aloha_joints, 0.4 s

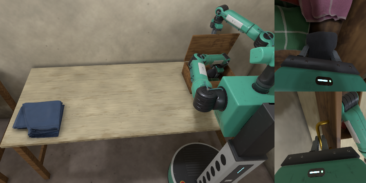R joints 107 0 -100 35 -72 98 -58, 772 -41 369, 0 0 -100, -100 -5 0, 10. L joints 82 -9 -107 54 -98 68 -19, 681 -139 35, 20 0 -98, 98 7 20, 65. Torso joints 628. Base. Camera -552 677 1169, 67 -6 -74, -6 -100 3
[1.439, -0.160, -1.868, 0.935, -1.711, 1.189, -0.328, 0.59, 1.867, 0.007, -1.742, 0.615, -1.263, 1.715, -1.020, 0.09, 0.628, 0.000, 0.000, 0.000]

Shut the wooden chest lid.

[1.445, -0.159, -1.867, 0.939, -1.710, 1.196, -0.326, 0.70, 1.868, 0.010, -1.740, 0.616, -1.263, 1.716, -1.022, 0.06, 0.628, 0.000, 0.000, 0.000]
